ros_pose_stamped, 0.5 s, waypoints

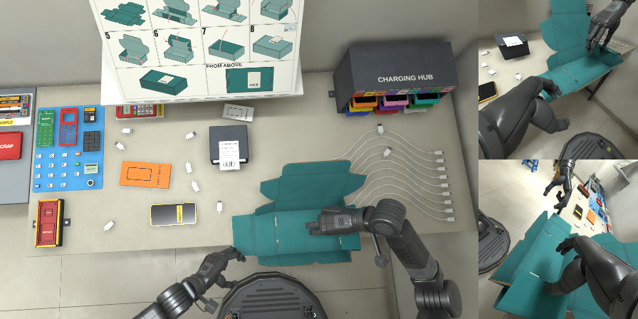R 441 -132 910, 0 -2 -100, 3 100 -2, 75, tips 16 1 124, 24 91 125, 6 91 126, -10 41 65, -22 40 58. L 335 137 870, -22 -60 -77, -95 31 3, 54, tips 15 -12 124, 24 -82 125, 6 -81 125, -10 -40 66, -21 -39 60. Base. Camera 421 124 1984, 22 -1 -98, -6 -100 0
right_pose: {position: {x: 0.4406, y: -0.1325, z: 0.9100}, orientation: {x: -0.014, y: -1.000, z: 0.011, w: 0.002}}
right_gripper: {position: 0.0747}
right_thumb: {thumb_x: 0.0157, thumb_y: 0.0015, thumb_z: 0.1242}
right_index: {index_x: 0.0237, index_y: 0.0911, index_z: 0.1255}
right_middle: {middle_x: 0.0064, middle_y: 0.0912, middle_z: 0.1256}
right_ring: {ring_x: -0.0098, ring_y: 0.0408, ring_z: 0.0651}
right_little: {little_x: -0.0219, little_y: 0.0398, little_z: 0.0579}
left_pose: {position: {x: 0.3350, y: 0.1366, z: 0.8704}, orientation: {x: 0.556, y: -0.760, z: 0.187, w: 0.279}}
left_gripper: {position: 0.0538}
left_thumb: {thumb_x: 0.0152, thumb_y: -0.0125, thumb_z: 0.1242}
left_index: {index_x: 0.0237, index_y: -0.0819, index_z: 0.1254}
left_middle: {middle_x: 0.0064, middle_y: -0.0808, middle_z: 0.1250}
left_ring: {ring_x: -0.0099, ring_y: -0.0401, ring_z: 0.0662}
left_little: {little_x: -0.0213, little_y: -0.0389, little_z: 0.0597}
base: {forward: 0.0000, left: 0.0000, turn_left: 0.000}

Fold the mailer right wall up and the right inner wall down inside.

right_pose: {position: {x: 0.4399, y: -0.1272, z: 0.8849}, orientation: {x: -0.015, y: -0.999, z: 0.033, w: 0.003}}
right_gripper: {position: 0.0736}
right_thumb: {thumb_x: 0.0141, thumb_y: 0.0018, thumb_z: 0.1248}
right_index: {index_x: 0.0237, index_y: 0.0910, index_z: 0.1256}
right_middle: {middle_x: 0.0064, middle_y: 0.0910, middle_z: 0.1257}
right_ring: {ring_x: -0.0098, ring_y: 0.0398, ring_z: 0.0658}
right_little: {little_x: -0.0209, little_y: 0.0388, little_z: 0.0600}
left_pose: {position: {x: 0.3231, y: 0.1014, z: 0.8589}, orientation: {x: 0.550, y: -0.780, z: 0.174, w: 0.242}}
left_gripper: {position: 0.0385}
left_thumb: {thumb_x: 0.0152, thumb_y: -0.0198, thumb_z: 0.1242}
left_index: {index_x: 0.0237, index_y: -0.0724, index_z: 0.1255}
left_middle: {middle_x: 0.0063, middle_y: -0.0727, middle_z: 0.1250}
left_ring: {ring_x: -0.0098, ring_y: -0.0401, ring_z: 0.0665}
left_little: {little_x: -0.0210, little_y: -0.0384, little_z: 0.0599}
base: {forward: -0.0001, left: 0.0002, turn_left: 0.001}
